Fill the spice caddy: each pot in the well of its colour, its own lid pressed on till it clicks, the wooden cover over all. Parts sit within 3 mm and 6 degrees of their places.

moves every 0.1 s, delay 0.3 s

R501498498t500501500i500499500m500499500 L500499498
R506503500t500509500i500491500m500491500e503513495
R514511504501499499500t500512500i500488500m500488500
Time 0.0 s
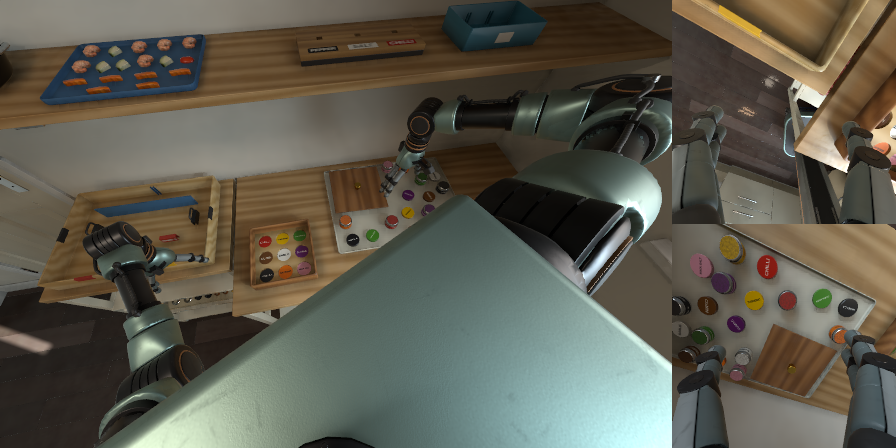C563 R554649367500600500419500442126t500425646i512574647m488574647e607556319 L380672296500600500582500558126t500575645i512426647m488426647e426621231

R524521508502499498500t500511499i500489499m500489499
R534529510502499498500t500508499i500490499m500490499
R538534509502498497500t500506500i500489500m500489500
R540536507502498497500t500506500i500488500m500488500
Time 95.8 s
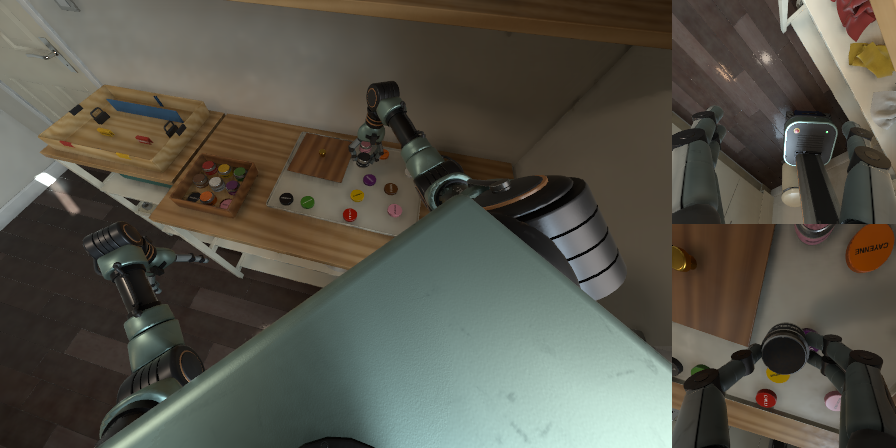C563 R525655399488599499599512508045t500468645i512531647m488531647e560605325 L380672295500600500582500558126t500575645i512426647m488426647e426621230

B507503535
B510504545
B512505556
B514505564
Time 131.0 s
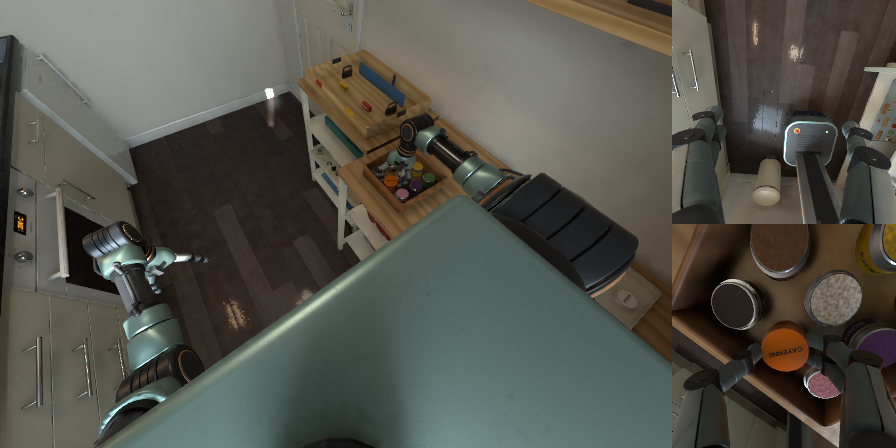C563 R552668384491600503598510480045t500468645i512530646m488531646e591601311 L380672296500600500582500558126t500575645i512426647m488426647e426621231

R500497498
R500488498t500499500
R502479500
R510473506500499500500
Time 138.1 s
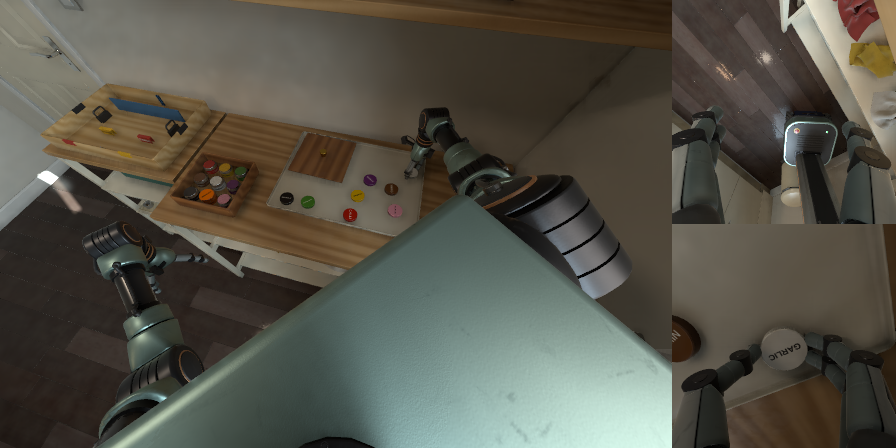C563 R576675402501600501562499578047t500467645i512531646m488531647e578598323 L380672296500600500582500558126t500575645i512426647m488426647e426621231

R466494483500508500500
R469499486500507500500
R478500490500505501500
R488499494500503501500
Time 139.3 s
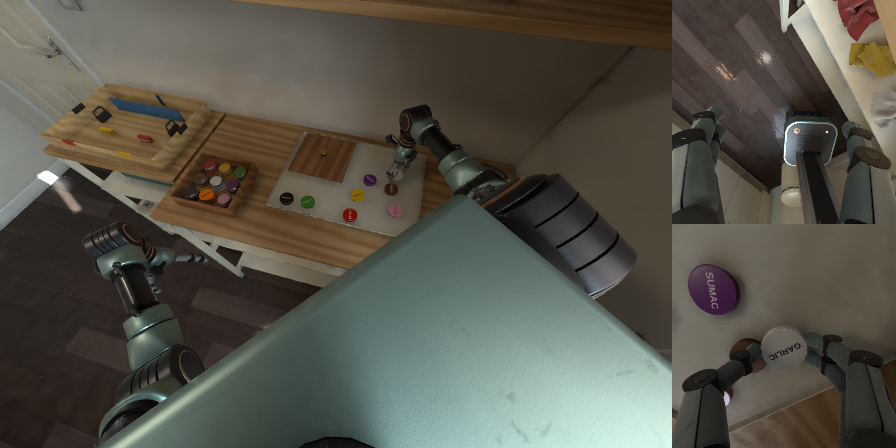C563 R558669394500600501571499571047t500467645i512531646m488531647e581603317 L380671295500600500582500558126t500575645i512426647m488426647e426621231

R500472498e499478502 L500473498e499478501
R500475498e498479502 L500476498e499478501
R500477499e497479501 L500478499e499478501
R500478499e497480501 L500479499e499478501
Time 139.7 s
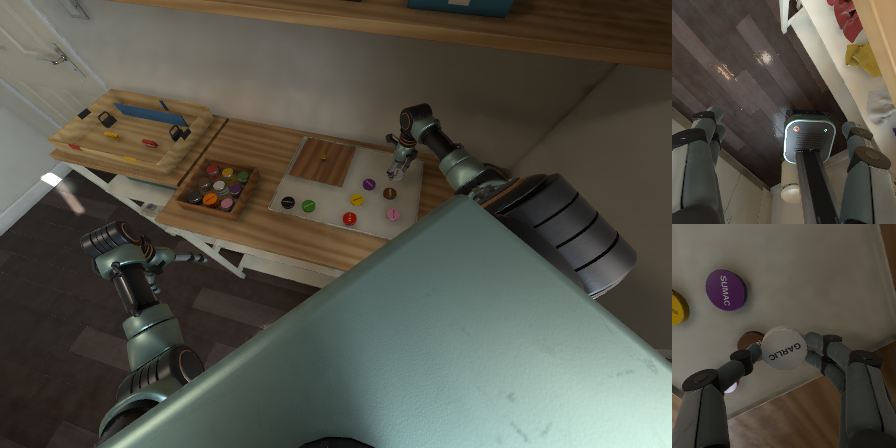C563 R558668394500600501571499571047t500467645i512531646m488531647e582604317 L380670296500600500582500558126t500575645i512426647m488426647e426622231

R499478498e497480501 L500478499e499478501
R500478498e497480501 L499478498e499478501
R500478498e497480501 L500479498e499479501
R500480498e496481501 L500482498e499479501
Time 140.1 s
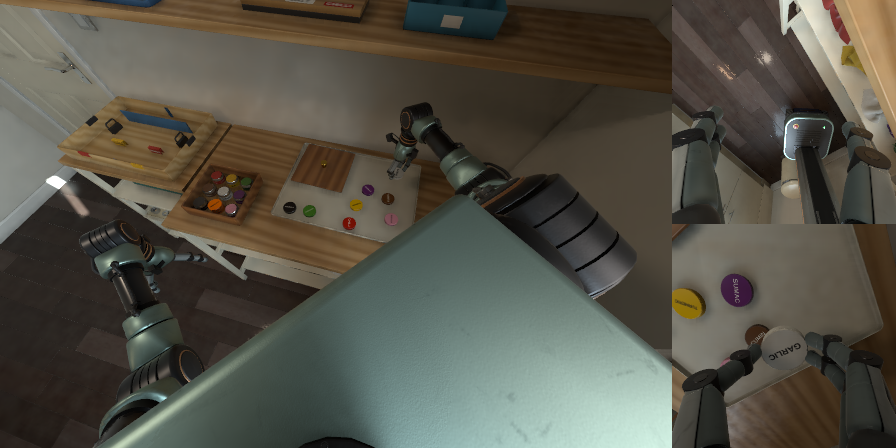C563 R558667394500600501571499571047t500467645i512531646m488531647e582603317 L380670296500600500582500558126t500575645i512426647m488426647e426622231

R500487498e494485501 L500488499e500482501
hold
R499498499
hold
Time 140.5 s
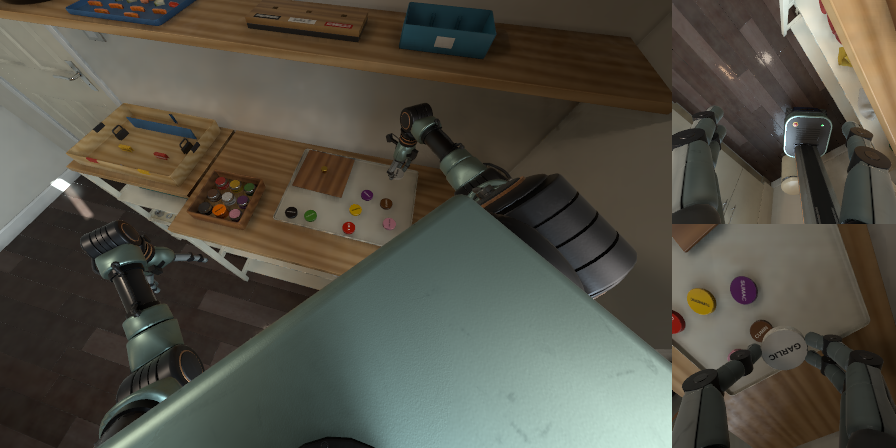C563 R558668394500600501571499571047t500467645i512531646m488531647e582603317 L380671296500600500582500558126t500575645i512426647m488426647e426622231

hold
hold
B501501500
B504504501
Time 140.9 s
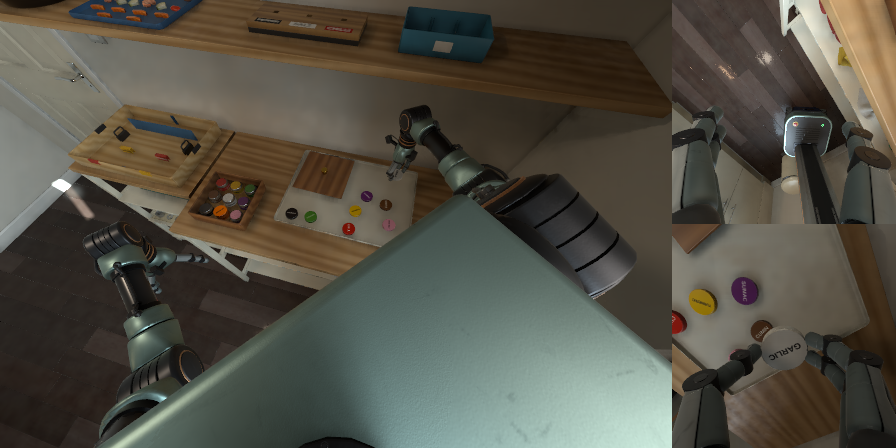C563 R558669394500600501571499571047t500467645i512531646m488531647e581603317 L380672295500600500582500558126t500575645i512426647m488426647e426621231

R500498498 B511511502
B518518504
L495501499 B524525505
B530531507
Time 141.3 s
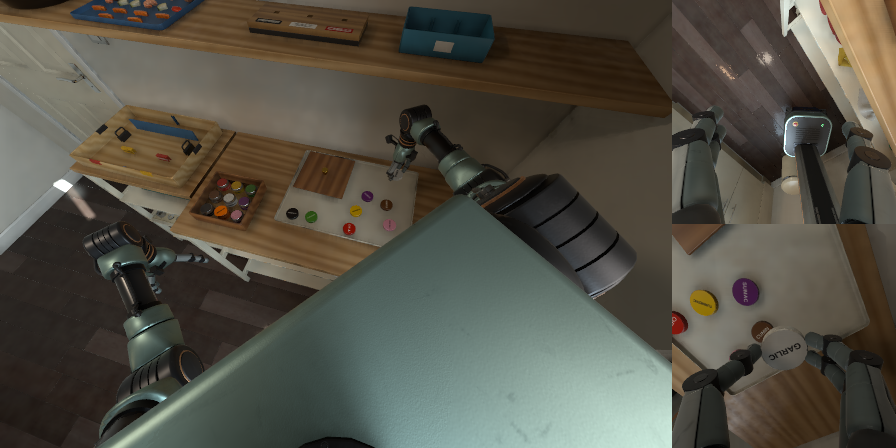C563 R558669394500600501571499571047t500467645i512531646m488531647e581603317 L379671296500600500582500558126t500575645i512426647m488426647e425621231

Rm500494498 B535536508
B539541509
B543545510
B544546510
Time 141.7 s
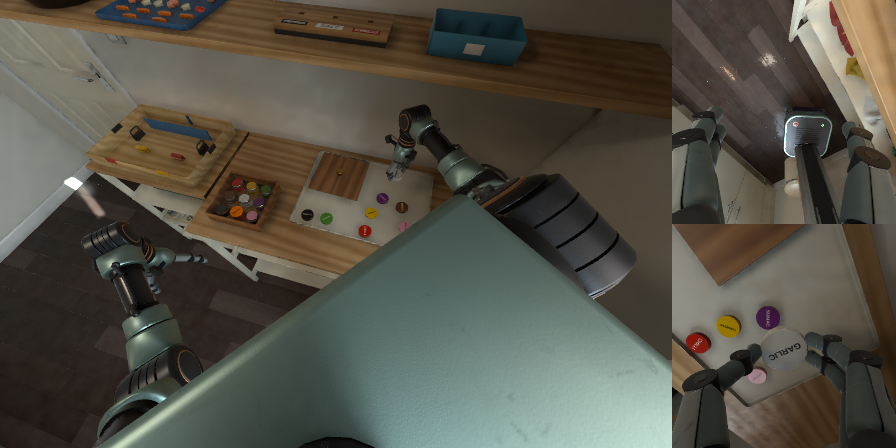C563 R558669394500600501571499571047t500467645i512531646m488531647e583603316 L379672295500600500582500558126t500575645i512426647m488426647e427621230

B546548510
B548550511
B549550511
B547549510
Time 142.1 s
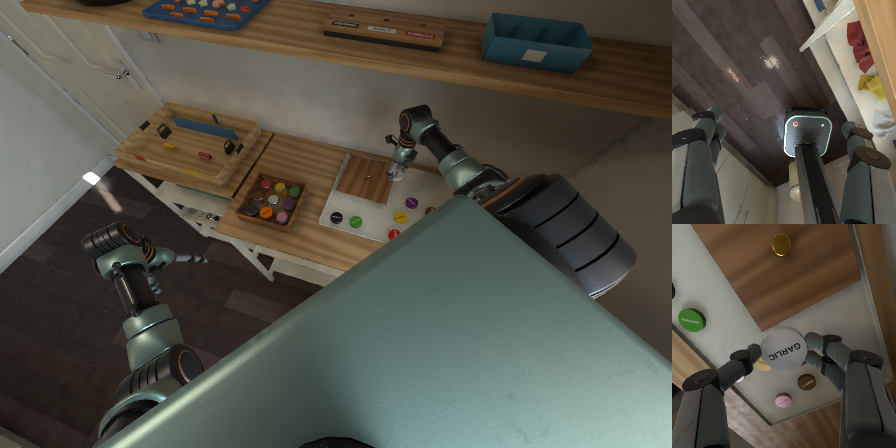C563 R558669394500600501571499571046t500467645i512531646m488531646e585603316 L380672295500600500582500558126t500575645i512426647m488426647e429621230

B544546510
B540542509
B537538509
B532534507
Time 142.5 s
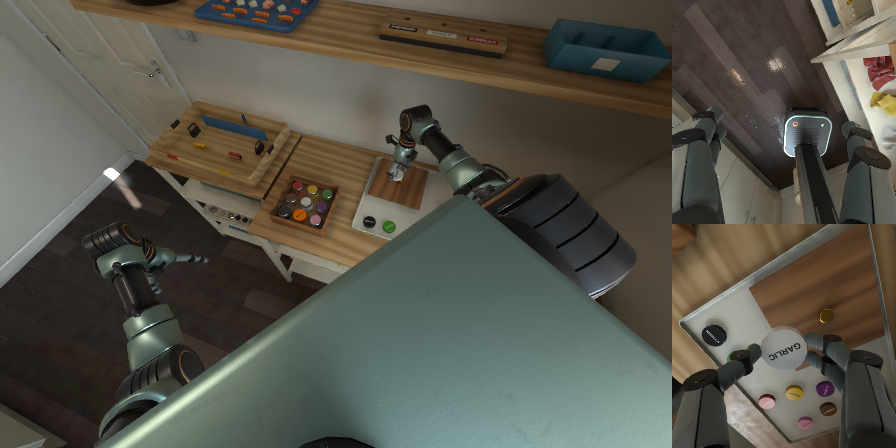C563 R559669394501600501571499571046t500467645i512531646m488531646e586603316 L380672295500600500582500558126t500575645i512426647m488426647e430621230

B526527506
B520520505
B513513503
B506507501
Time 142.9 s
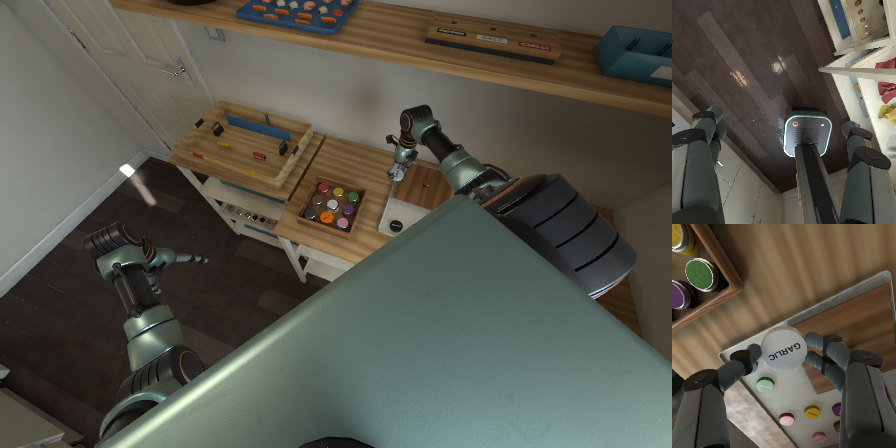C563 R559669394501600501571499571046t500467645i512531646m488531646e585603316 L381672295500600500582500558126t500575645i512426647m488426647e429621230

hold
hold
hold
hold
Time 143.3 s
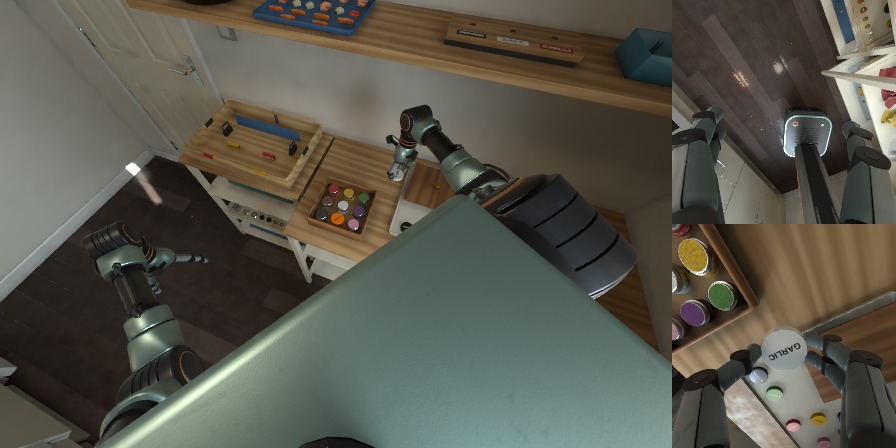C563 R559669393501600501571499571046t500467645i512531646m488531646e583602316 L381672295500600500582500558126t500575645i512426647m488426647e428621230

hold
hold
hold
hold
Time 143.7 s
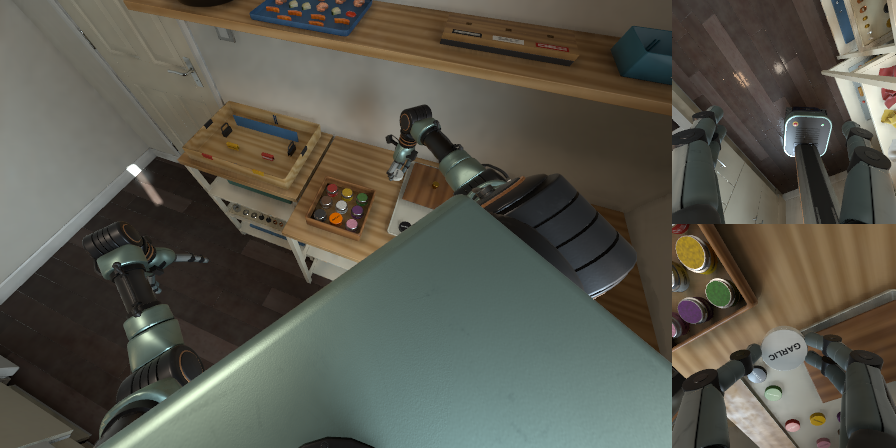C563 R558669394500600501571499571046t500467645i512531646m488531646e581603317 L380671296500600500582500558126t500575645i512426647m488426647e425621231

hold
R499499497
R489502494500502500500
R477506489500505500500
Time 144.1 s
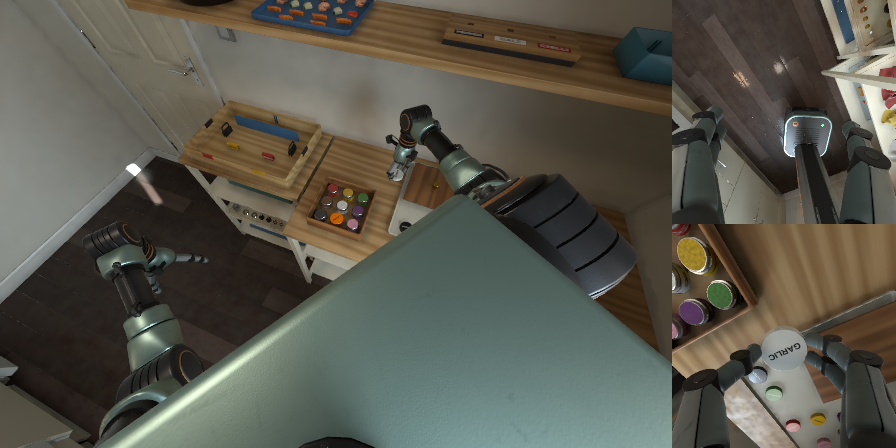C563 R559669394500600501571499571046t500467645i512531646m488531646e582603317 L380671295500600500582500558126t500575645i512426647m488426647e426621231

R466510484500507500500
R459513479500508500500
R455514477500509500500
R455514478500509500500
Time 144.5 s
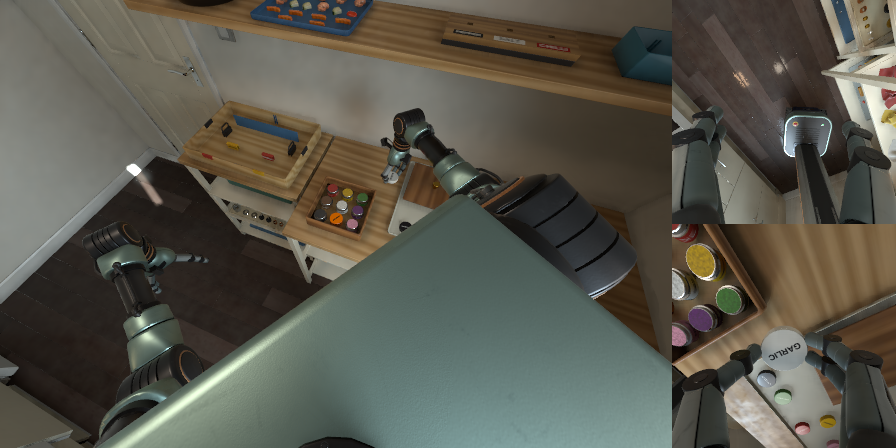C563 R552671391500600501574499567046t500467645i512531646m488531646e579605316 L380671295500600500582500558126t500575645i512426647m488426647e426621230

R454514479500509500500
R455514479500510500500
R456514478500509500500
R456514478500509500500
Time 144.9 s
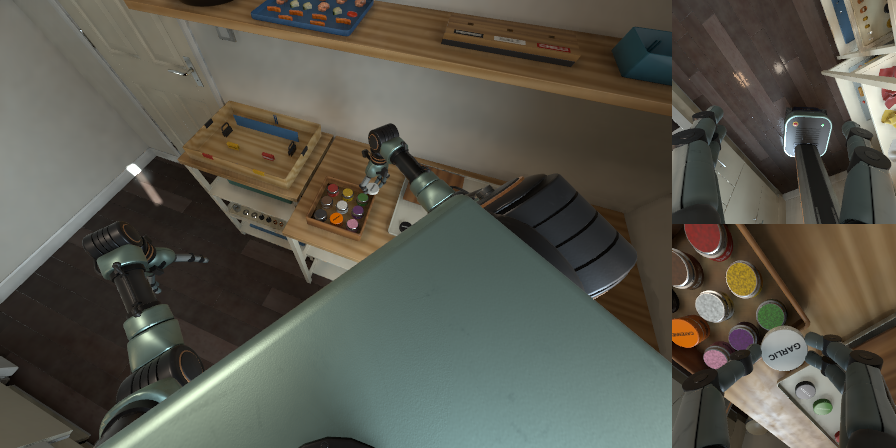C563 R533678382500600500582499557046t500467645i512530646m488531646e569614311 L380671295500600500582500558126t500575645i512426647m488426647e426621231

R464511482500508500500
R474508487500506500500
R486504493
R496500497
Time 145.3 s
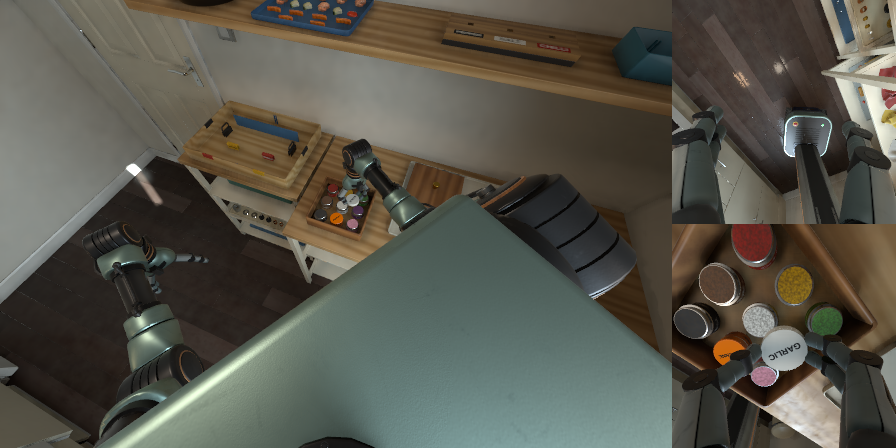C563 R514685373501600500590499545046t500467645i512530646m488531646e555621304 L380672295500600500582500558126t500575645i512426647m488426647e426621231

hold
hold
hold
hold
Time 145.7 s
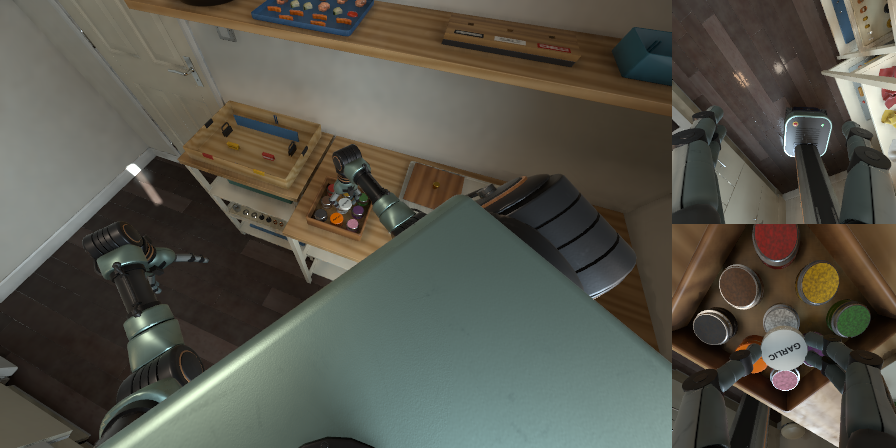C563 R509686371501600500591499541046t500467645i512530646m488531646e549623302 L380672295500600500582500558126t500575645i512426647m488426647e426621231

R501499499
hold
R501500499
hold
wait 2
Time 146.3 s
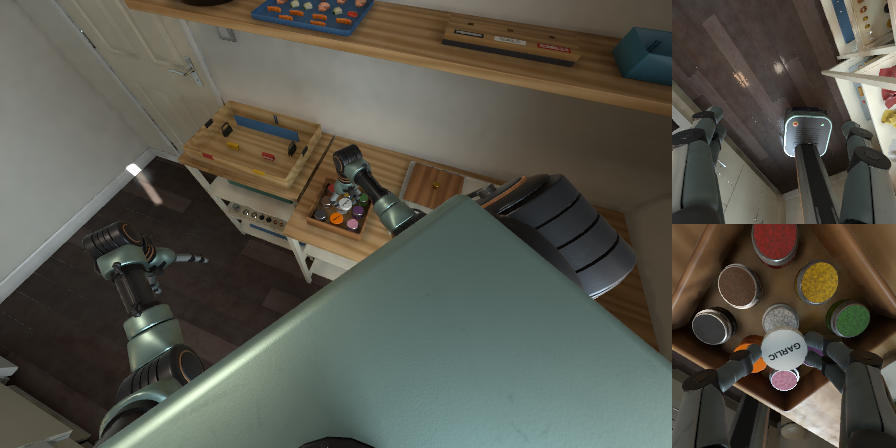C563 R509686371501600500591499541046t500467645i512530646m488531646e549623302 L380672295500600500582500558126t500575645i512426647m488426647e426621231

R495502506t500509498i500492498m500492498
R491506512t500513498i500490498m500489498
R492510510501501500500i500490498
R496512505t500514497i500489498m500488498
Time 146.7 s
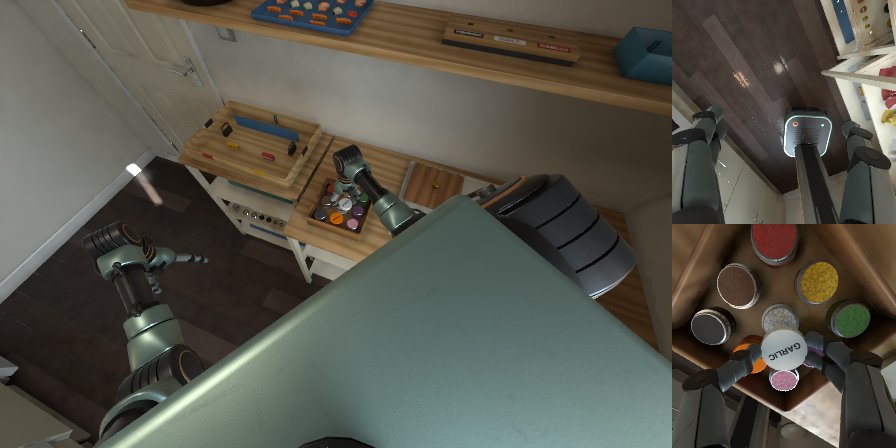C563 R509687371501600500591499541046t500467645i512530646m488531646e549623302 L380671295500600500582500558126t500575645i512426647m488426647e426621231

R500510500
R501507499
R501506499
R500506499
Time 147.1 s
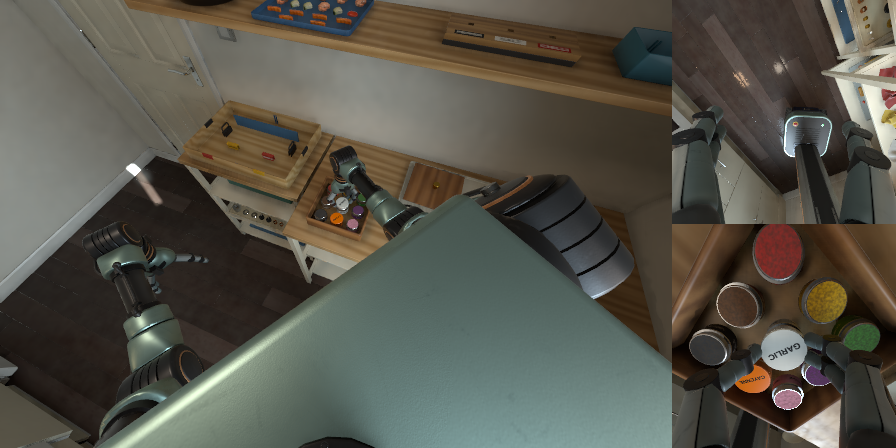C563 R506692375501600500591499540045t500467645i512529646m488530646e544621305 L380672295500600500582500558126t500575645i512426647m488426647e427621230

R500507499
R500506499
R500505499
hold
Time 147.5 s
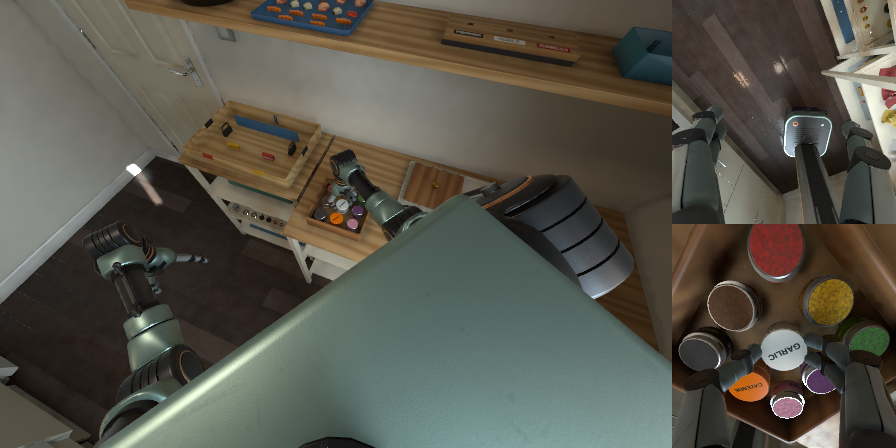C563 R506695376501600501591499540045t500467645i512529646m488530646e543621306 L380671295500600500582500558126t500575645i512426647m488426647e426621231

hold
Rt500511498i500492498m500491498
R501503499t500504500i500497500m500497500
Rt500499500i500501500m500501500
R501502499t500498500i500502500m500502500
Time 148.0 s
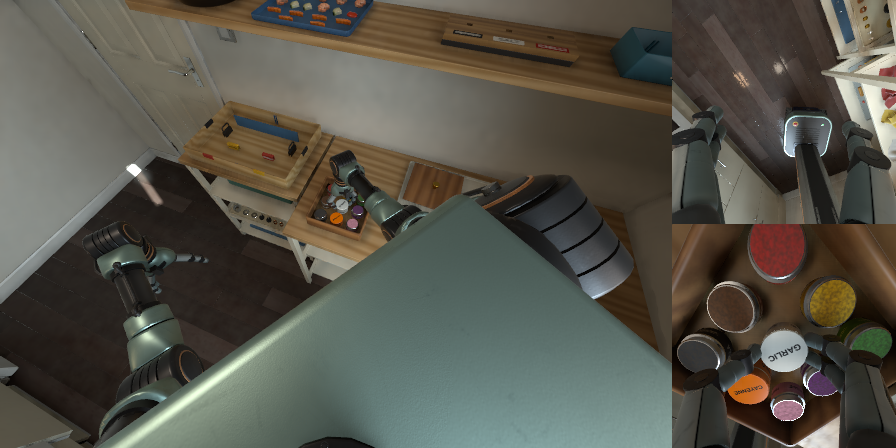C563 R506696376501600501591499540045t500468645i512529646m488530646e542621307 L380672296500600500582500558126t500575645i512426647m488426647e426621232

Rt500497500i500503500m500503500
R500497499
R500490498t500498500i500502500m500502500
R500483499t500499500i500503500m500502500
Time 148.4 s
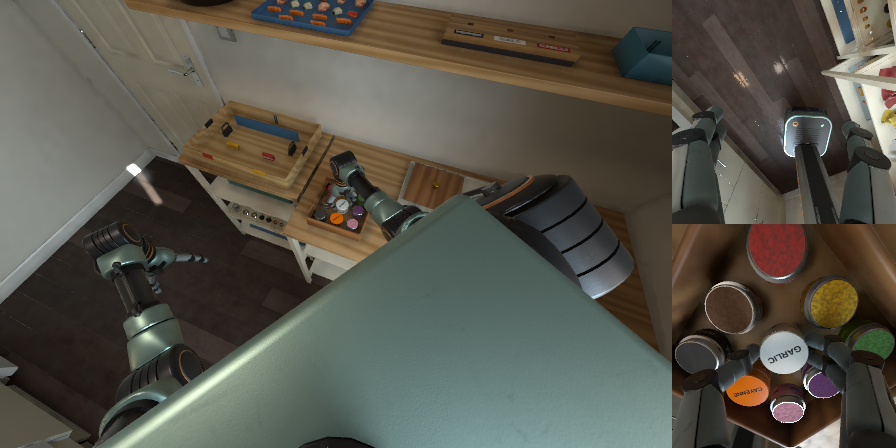C563 R506696376501600501591499540049t500465645i512531646m488532646e542621306 L380672296500600500582500558126t500575645i512426647m488426647e426621231

R496475501
R489470503499500500500
R477479508497500504500
R468492512496500507500
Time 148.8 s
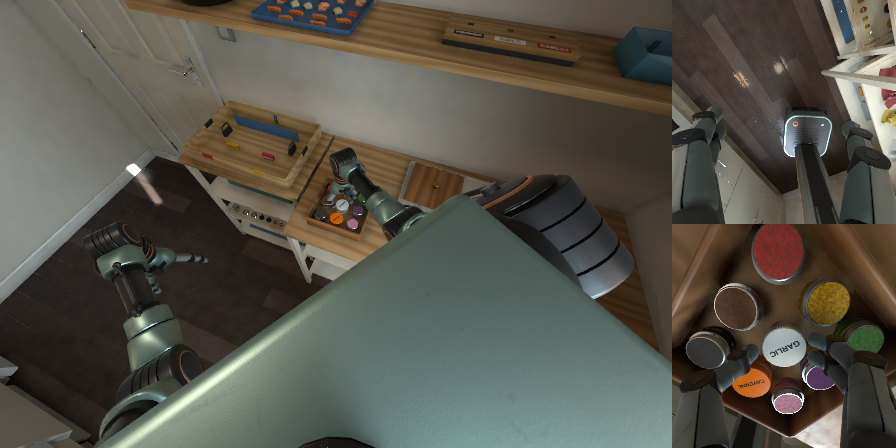C563 R506691376501600501591499540054t500463645i512534646m488534646e543621306 L380671295500600500582500558126t500575645i512426647m488426647e426621231

R468497512496500508500
R477498508497500506500
R488498503498500504500
R497499499
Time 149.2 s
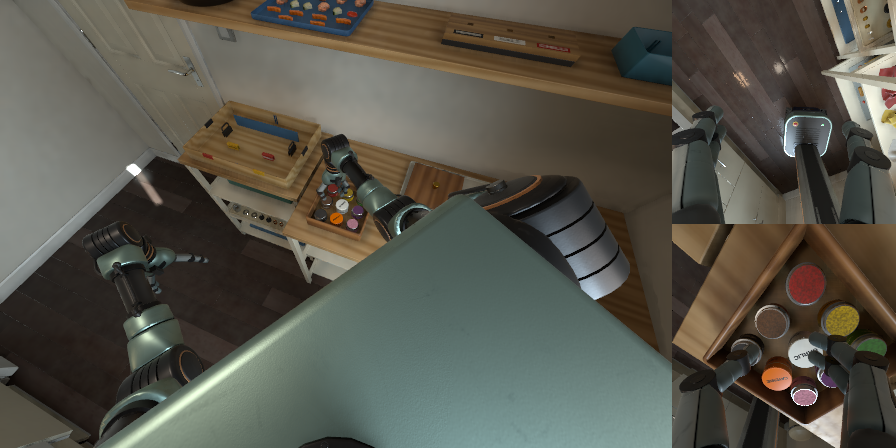C563 R495684380494600497591507540054t500463645i512535646m488535646e537618311 L380672295500600500582500558126t500575645i512426647m488426647e426621231

hold
hold
R501507499501500501500m500501500
R501516498502500501500
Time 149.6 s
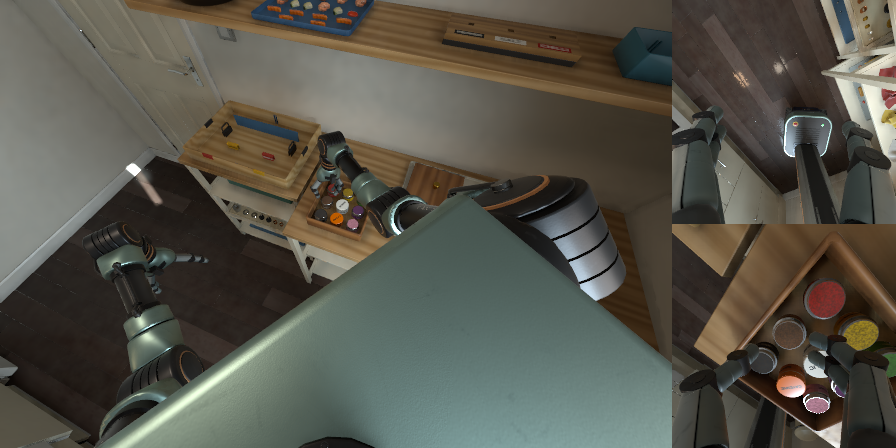C563 R490684381489599494591512540054t500463645i512535646m488535646e533614315 L380671295500600500582500558126t500575645i512426647m488426647e427621230

R501520498
R500519499
R500516499
R501513498
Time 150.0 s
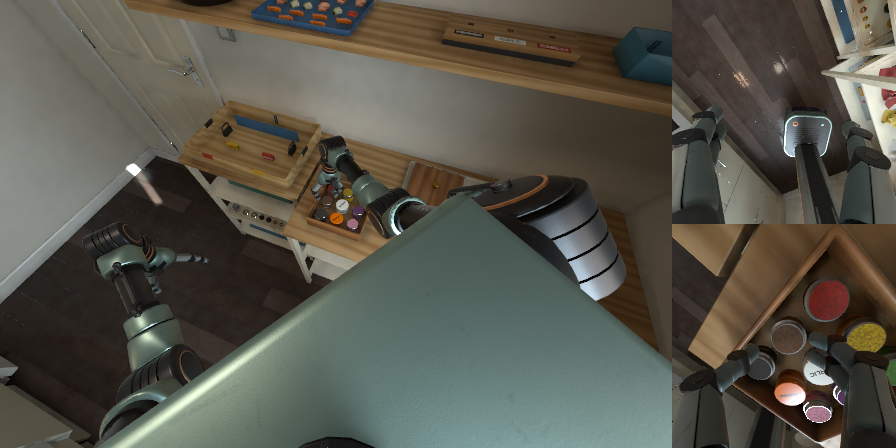C563 R490689381488599495591513540055t500463645i512535646m488535646e533615314 L380672295500600500582500558126t500575645i512426647m488426647e426621230

R501509499
R500506499
hold
R500500498t500499500
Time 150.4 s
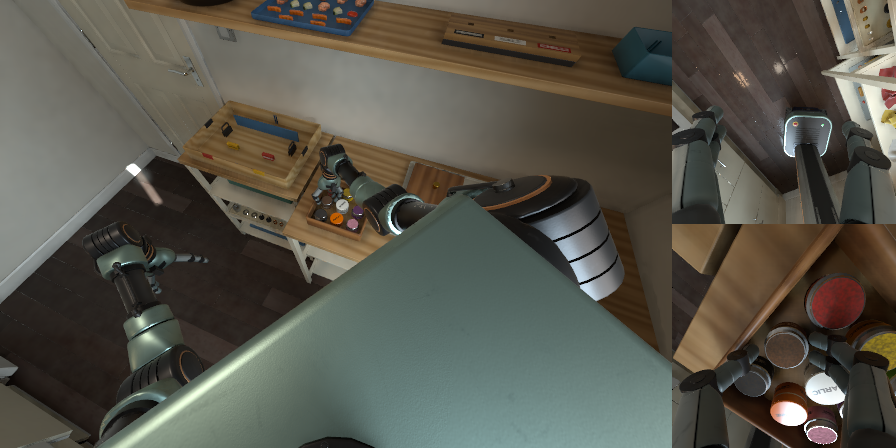C563 R490696381488599495591512540055t500463645i512535646m488535646e531613316 L380671295500600500582500558126t500575645i512426647m488426647e426621230

hold
hold
Rt500504500i500496500m500496500
R501499499t500505500i500490500m500490500
Rt500505500i500494500
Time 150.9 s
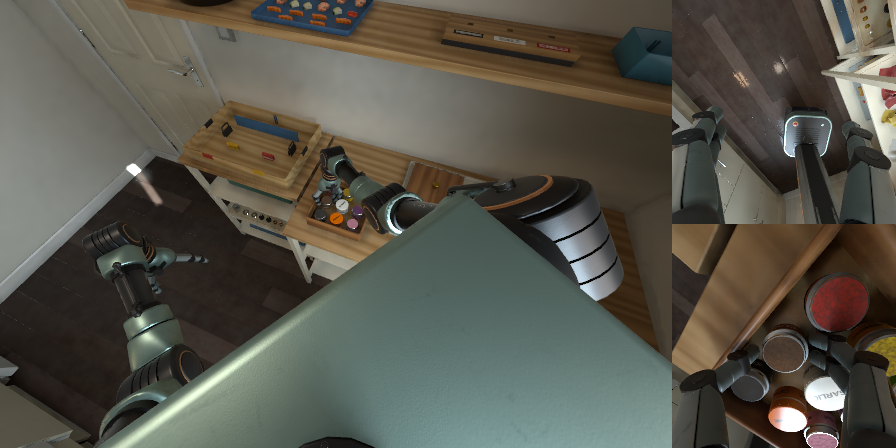C563 R490698381488599496591513540054t500464645i512535646m488535646e530613316 L380671295500600500582500558126t500575645i512426647m488426647e426621231

R500499499t500500501i500496500m500499500
Rt500504499i500499500m500499500
Rt500509498i500497499m500496499
Rt500512497i500494498m500493498
R500498498t500510498i500493499
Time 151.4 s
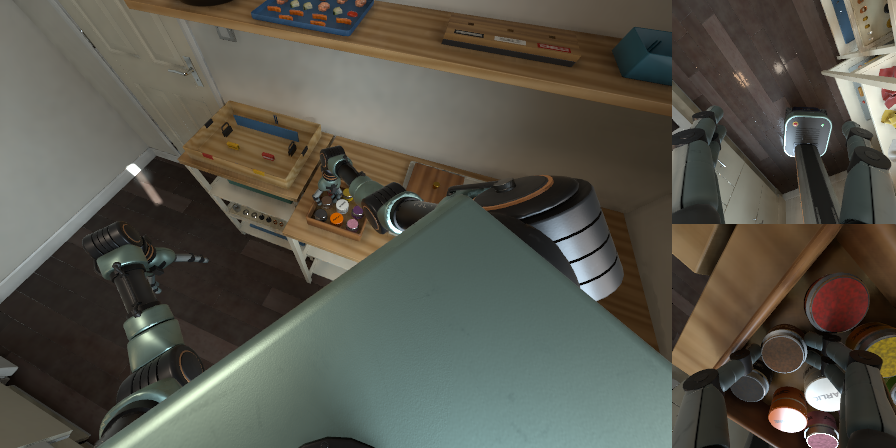C563 R490698381488599496591512540047t500466646i512530646m488531647e530612316 L380671295500600500582500558126t500575645i512426647m488426647e426621231

R501492498t500510498i500492499m500492499
R501485499
R501473499
R501464498
R503471494
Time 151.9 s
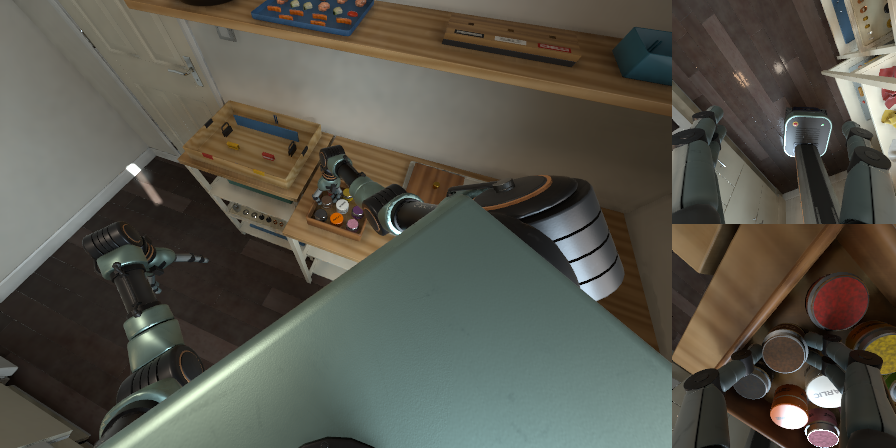C563 R490696381488599496591512540045t500468645i512530646m488531646e531613315 L380672295500600500582500558126t500575645i512426647m488426647e427621230

R503482491499499499500
R502492492
hold
hold
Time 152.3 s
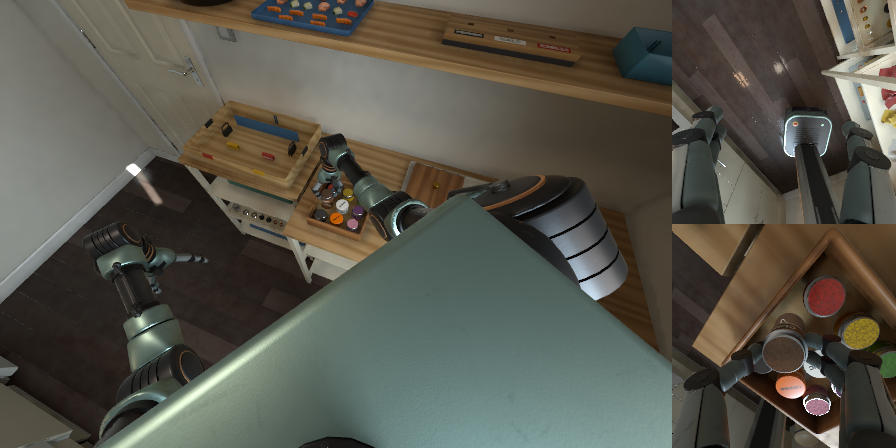C563 R491684380489599496591512540045t500468645i512530646m488531647e535616313 L380671295500600500582500558126t500575645i512426647m488426647e426621231

hold
R499503503500501500500
R498509507
R498516506
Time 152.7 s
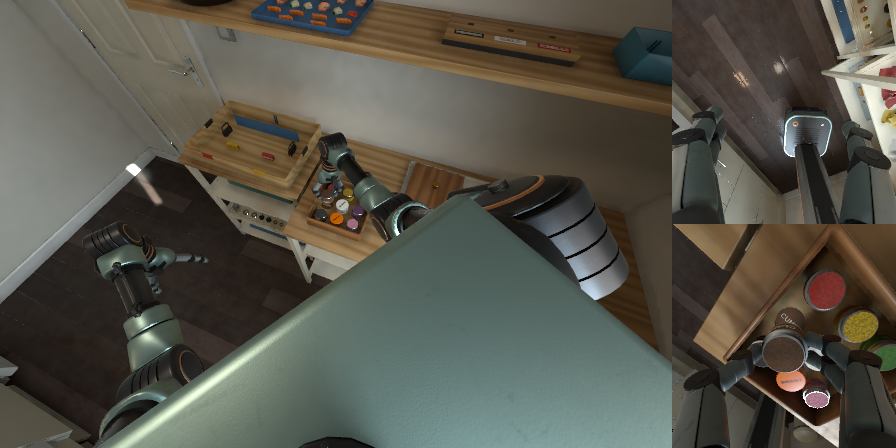C563 R491683379489599495590512541045t500468645i512530646m488531647e535617312 L380672295500600500582500558126t500575645i512426647m488426647e426621230

R499521503
R500520500
R501516499
R501511498
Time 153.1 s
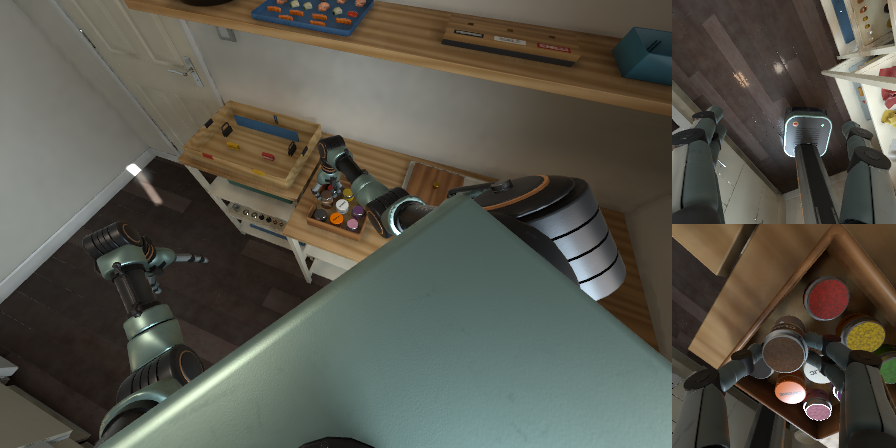C563 R490689381489599494591512540045t500468645i512530646m488531647e533614314 L380671295500600500582500558126t500575645i512426647m488426647e426621231

R501507498
R501505499
R500503499
R500501499
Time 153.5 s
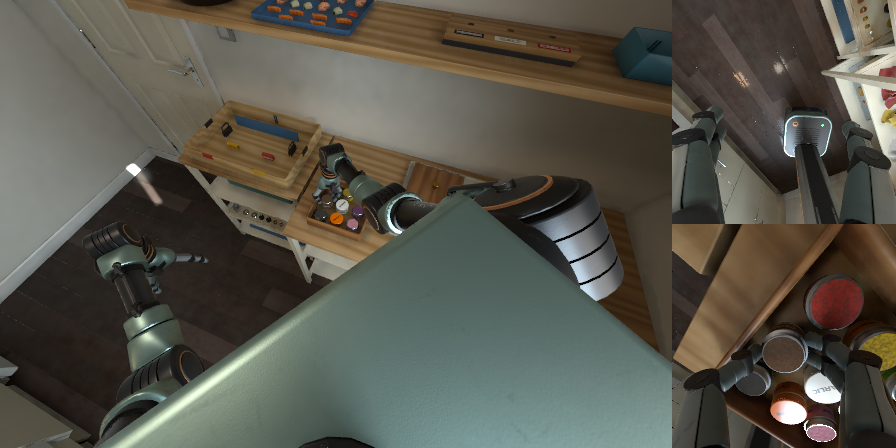C563 R490696381489599495591512540045t500468645i512530646m488531647e530613316 L380671295500600500582500558126t500575645i512426647m488426647e426621230

hold
hold
R501498498t500507499i500495499m500494499
Rt500503500i500498500m500498500
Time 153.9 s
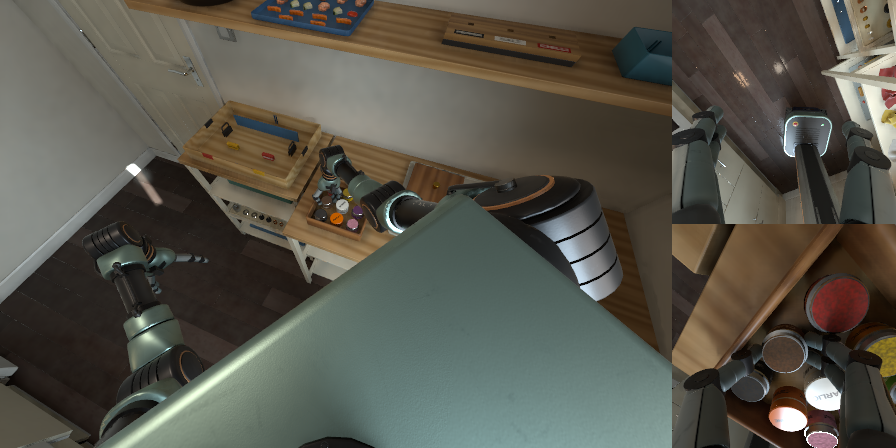C563 R490698381489599495591512540045t500468645i512530646m488531647e529612317 L380672295500600500582500558126t500575645i512426647m488426647e426621230

R501497499t500499500i500501500m500501500
R500497499t500498500i500502500m500502500
R500497499t500497500i500503500m500503500
R500496499i500503500m500503500
R500488499i500503500
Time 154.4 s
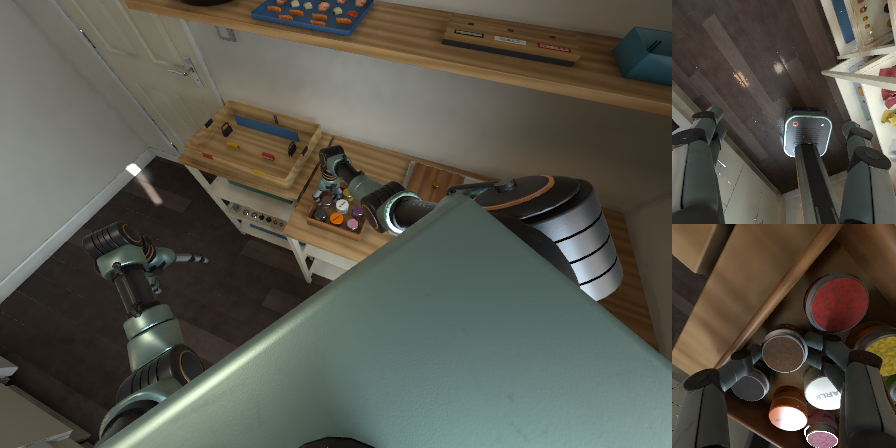C563 R490697381489599495591512540047t500467646i512530647m488531647e530612317 L380671295500600500582500558126t500575645i512426647m488426647e426621230

R502479498
R509469495
R519463492
R534473487500501499500
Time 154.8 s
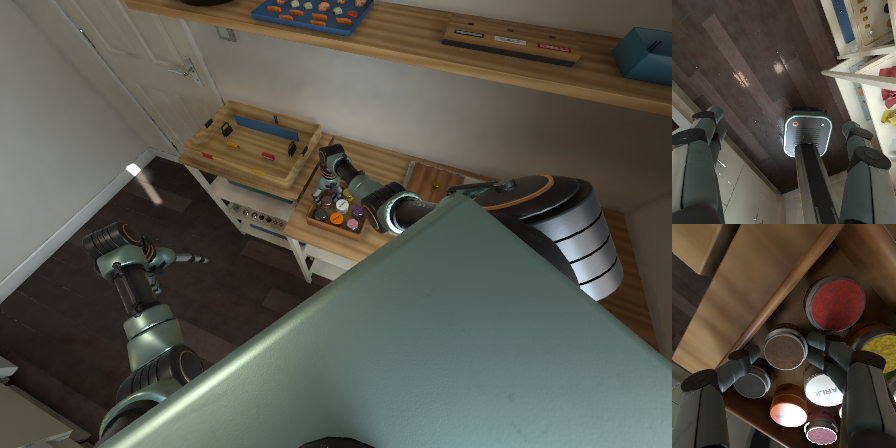C563 R490695382489599495591512540052t500464646i512533647m488534647e530613316 L380672295500600500582500558126t500575645i512426647m488426647e426621230

R546488483
R553497481500501498500
R552499481501501498500
R551500481501501498500
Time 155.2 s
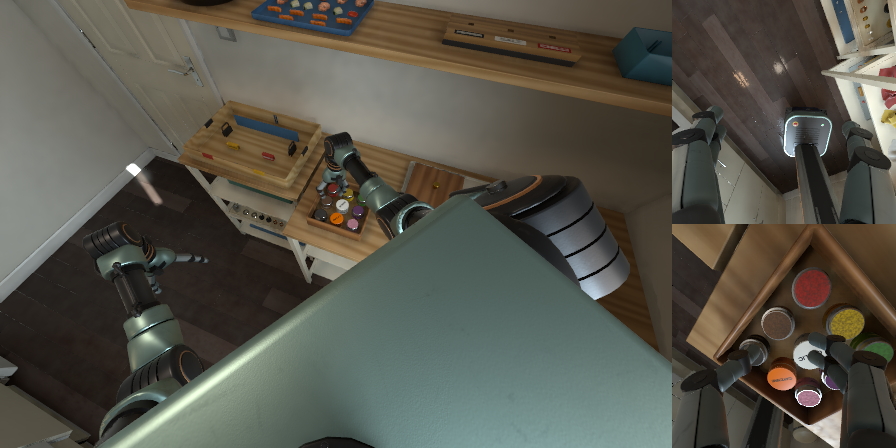C563 R498683379490599496591511540053t500464646i512534647m488535647e541618311 L380672295500600500582500558126t500575645i512426647m488426647e427621230

R551499481501502498500
R551499481500502498500
R552499481500501498500
R551500481501501498500
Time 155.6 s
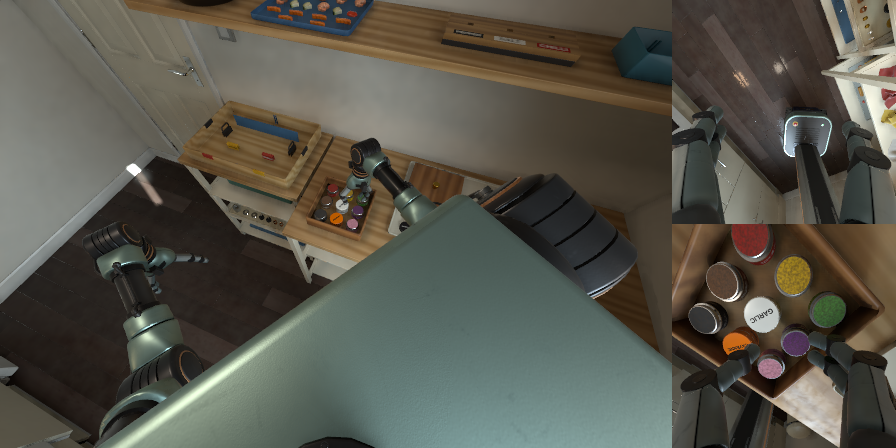C563 R520682371492600497592508538053t500464646i512534647m488535647e564620303 L380671295500600500582500558126t500575645i512426647m488426647e426621231

R551500481501501498500
R551499481500501498500
R549500482500501498500
R545510483501501498500
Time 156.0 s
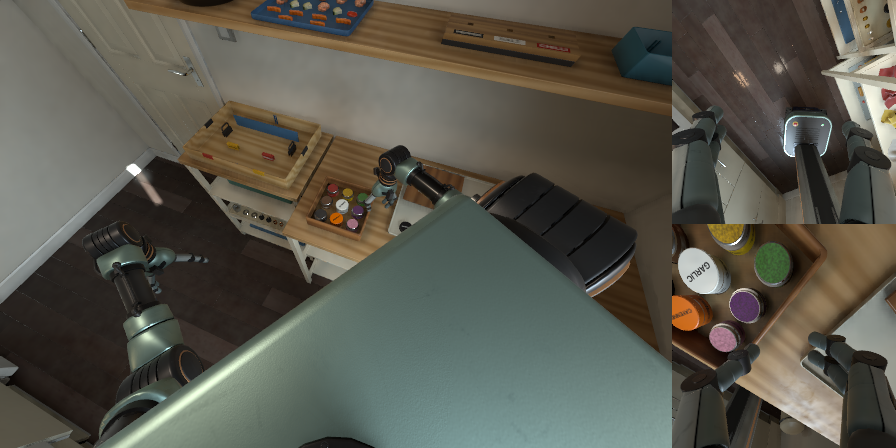C563 R542682363496600499593504536053t500464646i512534647m488535647e589611298 L380671296500600500582500558126t500575645i512426647m488426647e426621231

R539520485501501498500
R526526489
R512525494500501499500
R503515497
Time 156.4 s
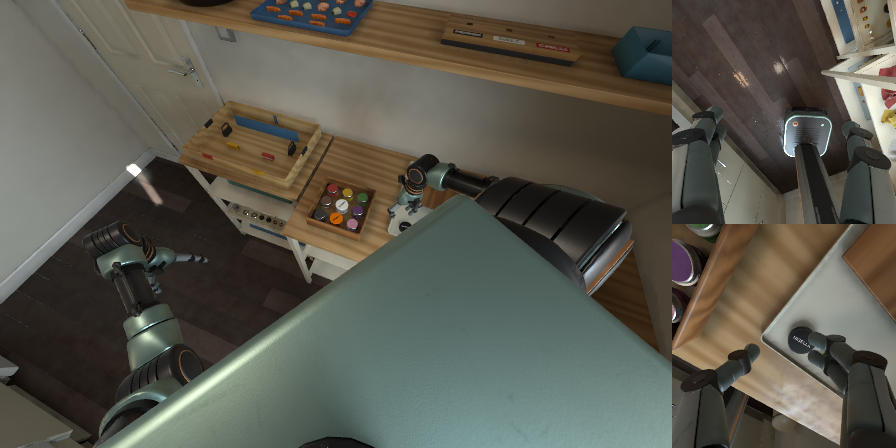C563 R563684356499600500594501535053t500464646i512535647m488535647e607592298 L380671296500600500582500558126t500575645i512426647m488426647e425621231

R500504498
hold
hold
R500503499501508499500t500496500i500504500m500504500
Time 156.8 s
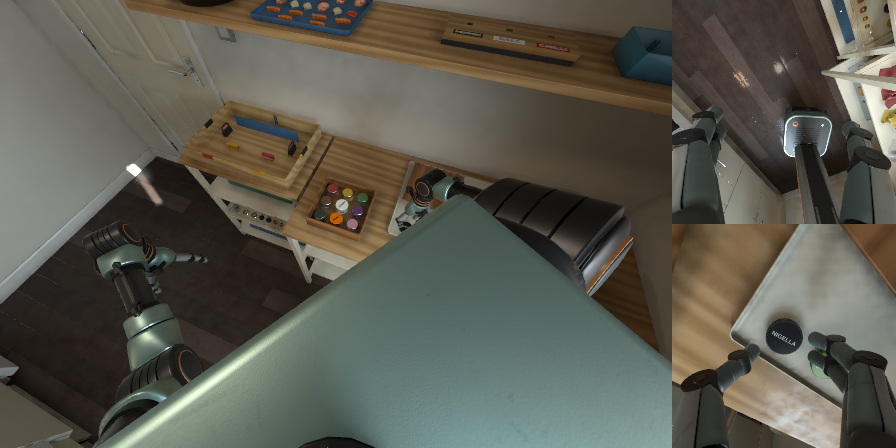C563 R571694353500600500594500534053t500464646i512535647m488535647e606597293 L380671296500600500582500558126t500575645i512426647m488426647e426621231

R501507499501516499500
R500509499501519500500
R500509499500517500500
R500511499500511500500
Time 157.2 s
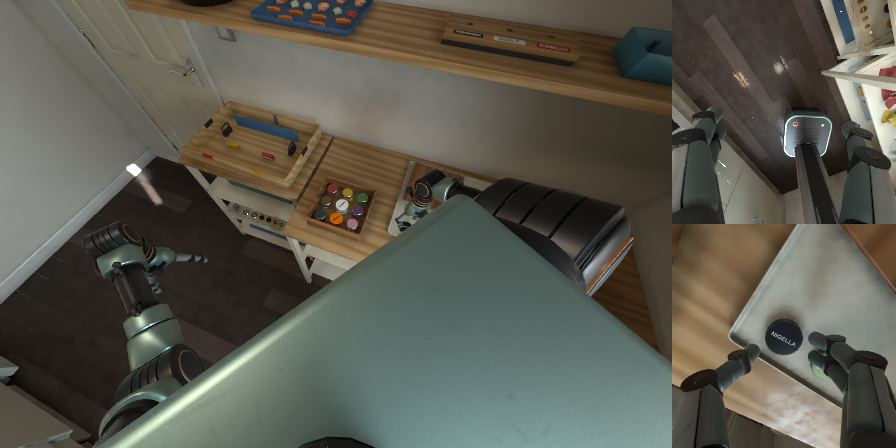C563 R571695353501600500596499530055t500463646i512535647m488535647e606598293 L380671296500600500582500558126t500575645i512426647m488426647e426621231

R500512499
R500509498
R500504499
R500501499
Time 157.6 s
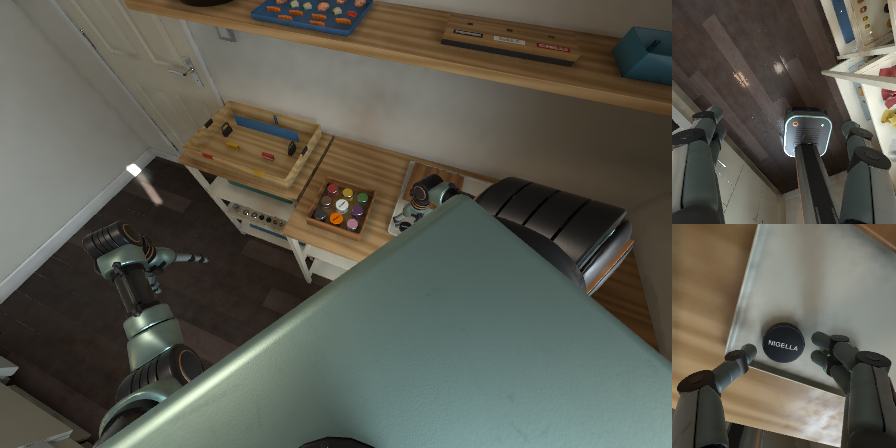C563 R571700354501600500600499506060t500461646i512538647m488538647e602602291 L380671296500600500582500558126t500575645i512426647m488426647e426621231

hold
hold
R500500498t500504500i500496500m500496500
R500501498t500512500i500488500m500488500
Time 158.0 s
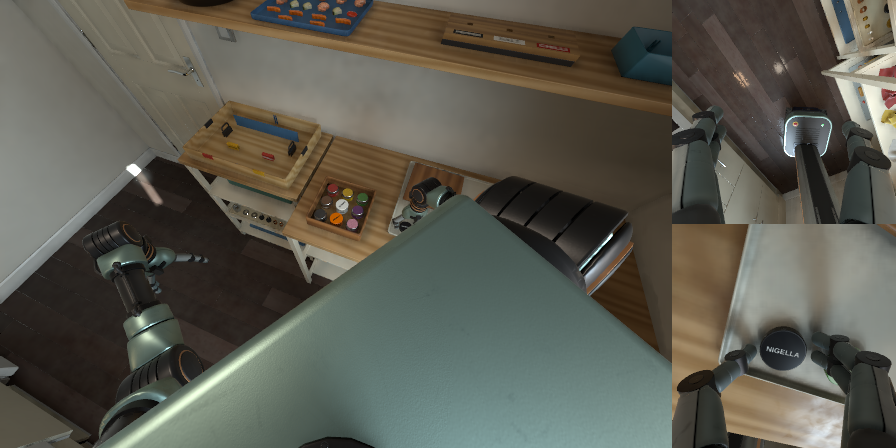C563 R571703354501600501600499506061t500461646i512538647m488538647e600605290 L380671296500600500582500558126t500575645i512426647m488426647e426621231

Ri500488500
Rt500502500i500499500m500499500
Rt500504499i500499499m500498499
Rt500507498i500496499m500496499
hold
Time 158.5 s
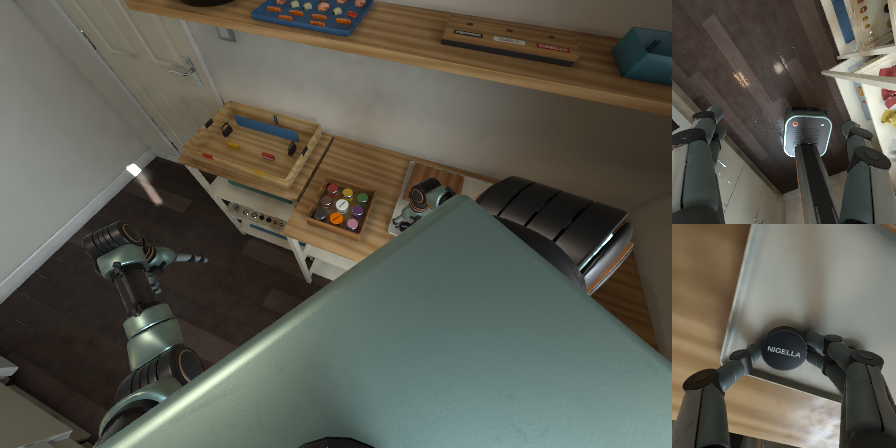C563 R571703354501600501600499506047t500467646i512530647m488532647e600605291 L380672296500600500582500558126t500575645i512426647m488426647e426621231

R501500498t500507499i500495499m500494499
R501493498
R499484499
R492470500500499500500
